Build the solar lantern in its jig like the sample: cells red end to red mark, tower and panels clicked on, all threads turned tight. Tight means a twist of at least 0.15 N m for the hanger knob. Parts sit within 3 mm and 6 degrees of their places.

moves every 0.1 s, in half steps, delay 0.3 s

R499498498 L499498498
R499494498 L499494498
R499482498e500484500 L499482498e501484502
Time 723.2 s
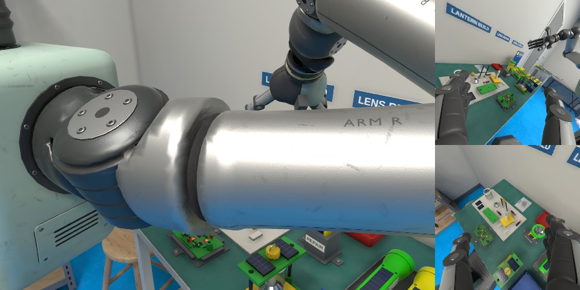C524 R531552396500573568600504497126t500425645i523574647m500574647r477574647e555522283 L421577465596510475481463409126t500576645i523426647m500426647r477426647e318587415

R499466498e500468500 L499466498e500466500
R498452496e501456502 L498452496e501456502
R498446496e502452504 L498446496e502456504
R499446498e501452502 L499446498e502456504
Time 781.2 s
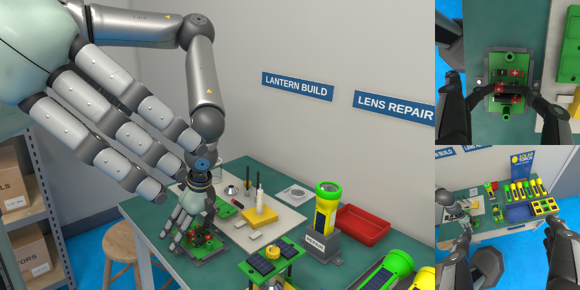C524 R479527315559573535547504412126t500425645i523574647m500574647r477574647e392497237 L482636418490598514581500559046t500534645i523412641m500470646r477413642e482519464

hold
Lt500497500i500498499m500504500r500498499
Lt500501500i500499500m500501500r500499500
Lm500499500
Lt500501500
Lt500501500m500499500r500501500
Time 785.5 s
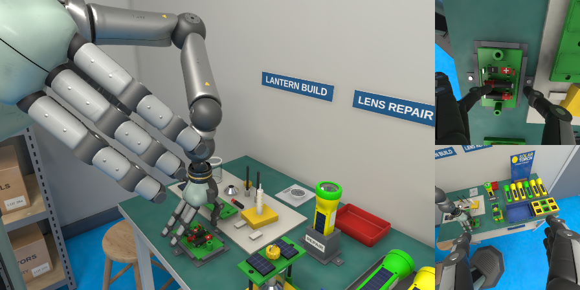C524 R478527315559573535547504412126t500425645i523574647m500574647r477574647e392497237 L485637420499600499581501559054t500538645i523399631m500466644r477399631e476519478

L500484504m500497503e503486496
hold
Lm500501500
Lm500501499
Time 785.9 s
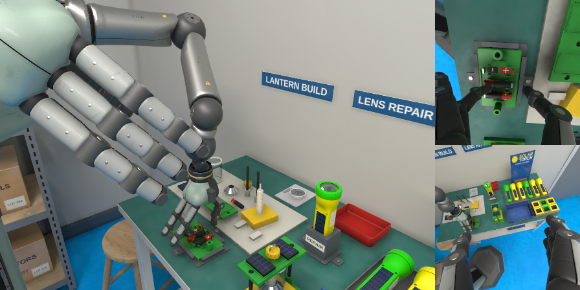C524 R479528315559573535547504412126t500425645i523574647m500574647r477574647e392497237 L486635421499600500581501559056t500538645i523399631m500463647r477399631e477518478

hold
L502488504501504497500
L504472509499510494500
L510464520501522488500
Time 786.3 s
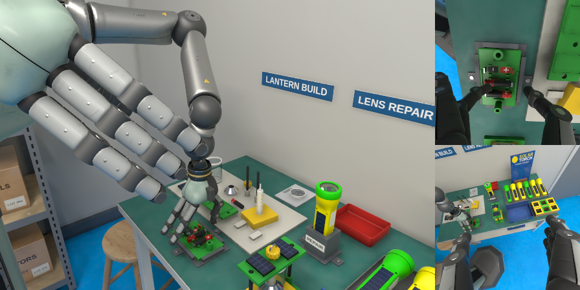C524 R478527315559573535547504412126t500425645i523574647m500574647r477574647e392497237 L485635421500600500581500559055t500538645i523399631m500464647r477399631e477517478

L518464536505536482500e478486542
L528468547509548478500e473494545
L530478552514554478500e475496544
L532486551519556480500e479502535
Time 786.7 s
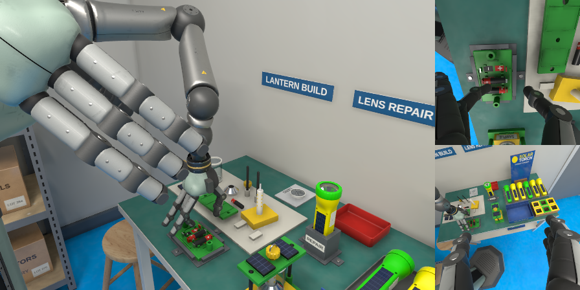C524 R479527315559573535547504412126t500425645i523574647m500574647r477574647e392497237 L488628425509600501589492545056t500538645i523399631m500464646r477399631e474513484

L531490549522556485500
L533492548524558490500e486498516
L533492548527558496500e487504513
L530496548527556500500
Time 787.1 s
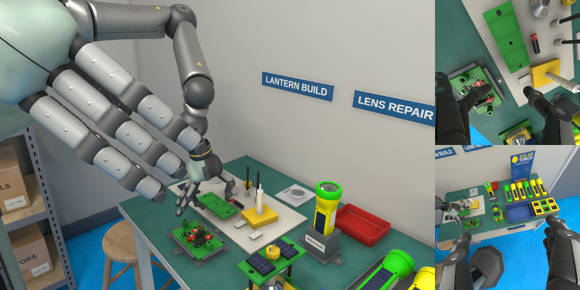C524 R479527315559573535547504412126t500425645i523574647m500574647r477574647e392497237 L495625436524597507597476504056t500538645i523399631m500464646r477399631e469513491

L531500549525558505500
L534508550521558512500e491498513
L534518550518558518500e488510512
L531530545513554522500
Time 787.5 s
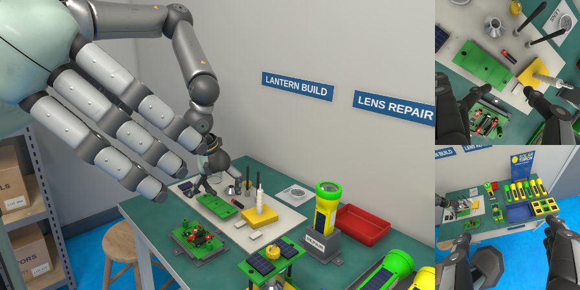C524 R479527315559573535547504412126t500425645i523574647m500574647r477574647e392497237 L503624446529595514588480458056t500538645i523399631m500464646r477399631e466512495

L524542535506548521500
L515548522503538519500
L504544509501524511500
L498530501500512504500e504522494
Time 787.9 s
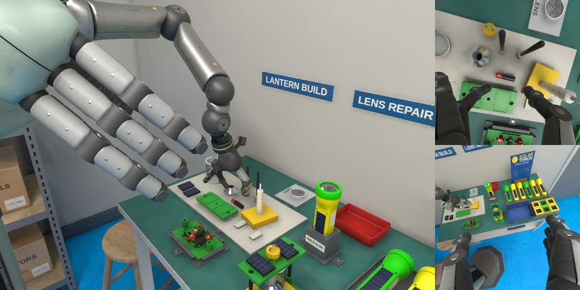C524 R479527315559573535547504412126t500425645i523574647m500574647r477574647e392497237 L510630456519597514566497425056t500538645i523399631m500464646r477399631e465514496

hold
L496500502
hold
hold
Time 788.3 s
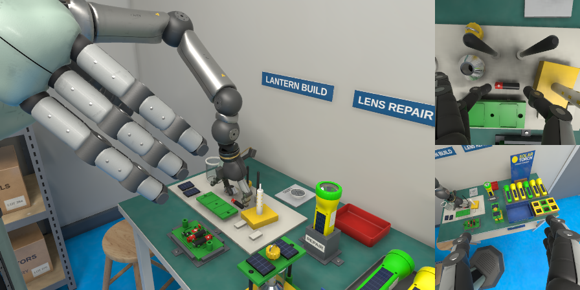C524 R479527315559573535547504412126t500425645i523574647m500574647r477574647e392497237 L510637457515598512557501418056t500538645i523399631m500464646r477399631e466518494

hold
hold
hold
L497498499
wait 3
L499504498
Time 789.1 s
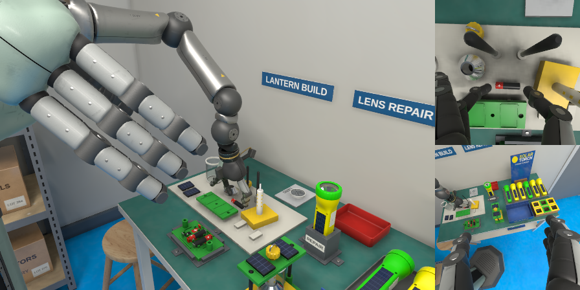C524 R479527315559573535547504412126t500425645i523574647m500574647r477574647e392497237 L510637457515598512557501418056t500538645i523399631m500464646r477399631e466518494

L497508499502502499500
L498512501
L498512501
L498512501
L498510501
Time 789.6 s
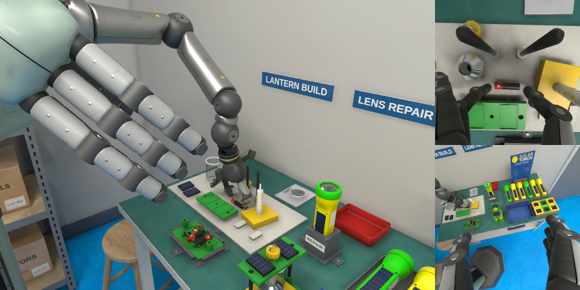C524 R479527315559573535547504412126t500425645i523574647m500574647r477574647e392497237 L511639457516598513557501418056t500538645i523399631m500464646r477399631e467519493

L498506501
L497502499
hold
hold
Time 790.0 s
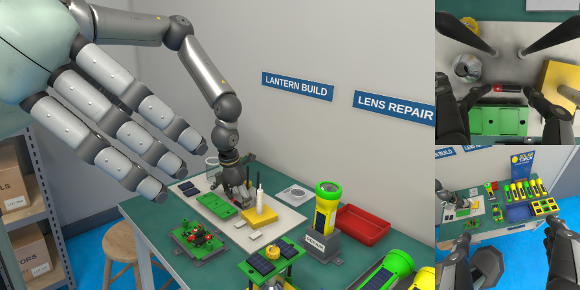C524 R479527315559573535547504412126t500425645i523574647m500574647r477574647e392497237 L511641457516598513557501418055t500537645i523399631m500464646r477399631e467521492

Lt500497500i500498498m500503500r500498498
Lt500495500m500505500
hold
L496502502500500500500t500495500m500505500
Lt500495500m500505500
Lt500495500m500505500
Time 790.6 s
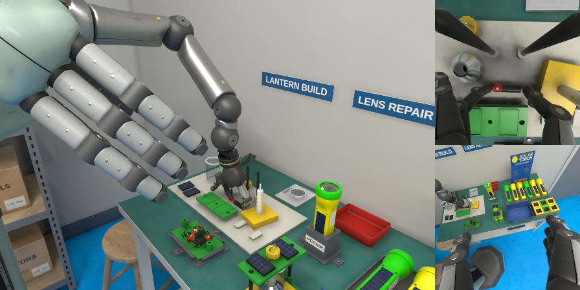C524 R479527315559573535547504412126t500425645i523574647m500574647r477574647e392497237 L511641456516598512557501418050t500536645i523400632m500467647r477400631e467521493

Lt500497499i500498498m500503499r500498498
Lt500494499i500501500m500508498r500501501
Li500504503r500504503
Lt500493499i500505504r500506505
Li500503502r500506504
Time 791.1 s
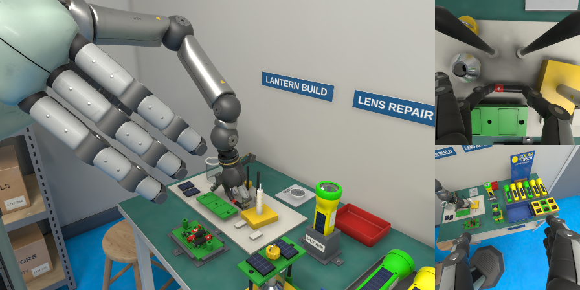C524 R479527315559573535547504412126t500425645i523574647m500574647r477574647e392497237 L511641456517598512557500418047t500535645i523401633m500470646r477400632e467521493

Li500501501r500506504
hold
L496490502502502499500r500506504
L494472501501506497500i500501500r500507504
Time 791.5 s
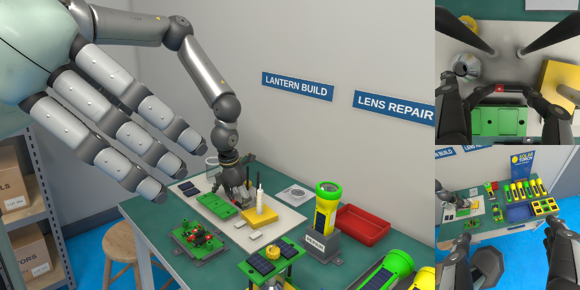C524 R479527315559573535547504412126t500425645i523574647m500574647r477574647e392497237 L511641456517598512557501418046t500535645i523409638m500471646r477407637e467521493

L487458491500518491500
L471454474501536484500e470486535
L456460461504550480500i500504502r500503502e465496537
L450468453508558480500i500506503e470504530
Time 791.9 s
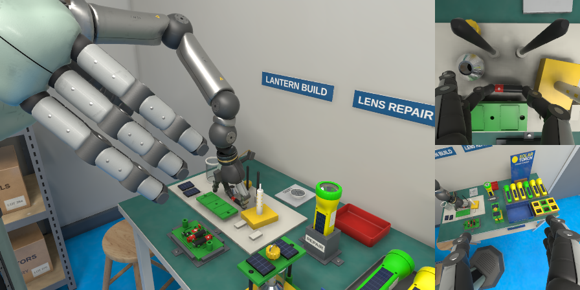C524 R479527315559573535547504412126t500425645i523574647m500574647r477574647e392497237 L509637456520597511551499414046t500534645i523410639m500470646r477414641e465518496

L450480453509560487500
L453486454512562496500i500505503e490508507
L455488455516564505500e507506492
L455490455517562512500
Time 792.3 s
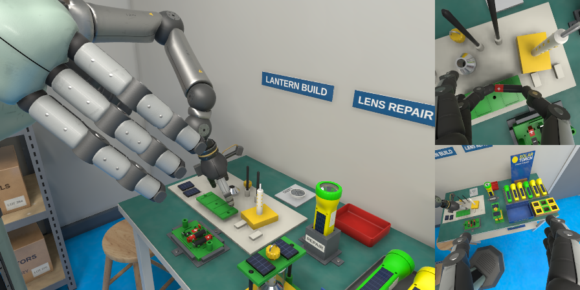C524 R478527315559573535547504412126t500425645i523574647m500574647r477574647e392497237 L500630446536593505513500401046t500534645i523415641m500470646r477417643e458518502

L458492456516560519500
L459494458518558527500
L461498457518554531500
L461500457518550536500
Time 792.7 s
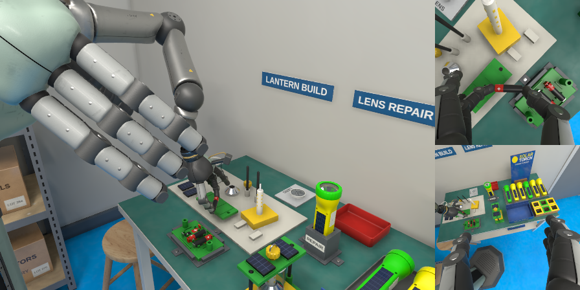C524 R479527315559573535547504412126t500425645i523574647m500574647r477574647e392497237 L490628436529596500466511407046t500534645i523418643m500470646r477417643e462518499

L461506457516546537500
L464514460514540533500
L472524469512532528500
L484530486506520517500
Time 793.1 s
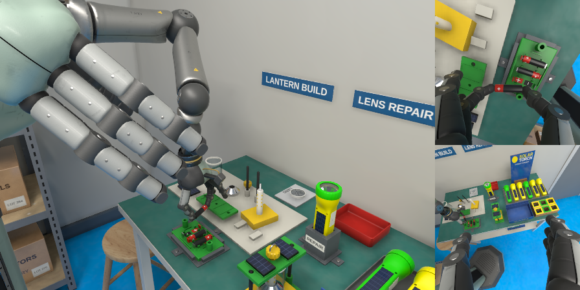C524 R479527315559573535547504412126t500425645i523574647m500574647r477574647e392497237 L482629427505600506431508428046t500534645i523418643m500470646r477417643e474517484

L491526495503510510500e512512470
L496512500502504504500
hold
hold
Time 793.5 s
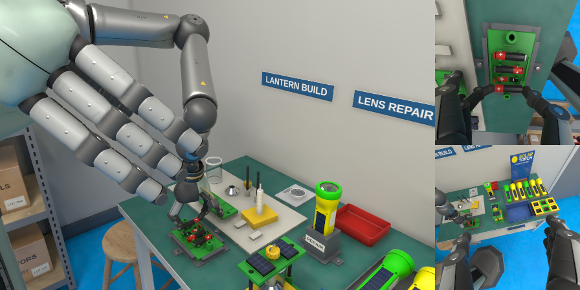C524 R479527315559573535547504412126t500425645i523574647m500574647r477574647e392497237 L477634423492599513419501441046t500534645i523418643m500470646r477417643e479520472

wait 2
L501502502498500501500
L502504504498502501500
L500506504
L499506503
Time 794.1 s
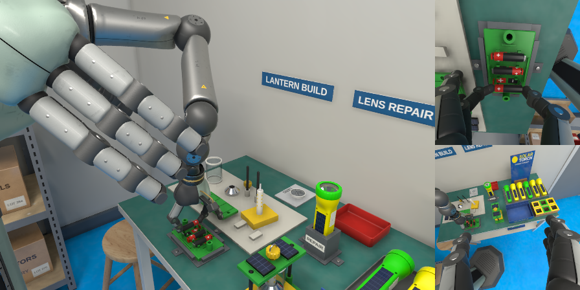C524 R479527315559573535547504412126t500425645i523574647m500574647r477574647e392497237 L478635422492599513419501442046t500534645i523418643m500470646r477417643e479520471

L498506501
L498506501
hold
hold
